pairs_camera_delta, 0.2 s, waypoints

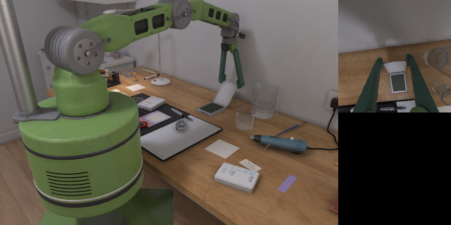R 324 -160 1507, 15 83 54, 67 31 -67, 95. Camera 1385, -2 -90 -44

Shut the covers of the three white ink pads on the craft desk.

position x=-22 y=-7 z=-26 rotation rx=-2.1 ry=-1.0 rz=+2.2 grip=-2
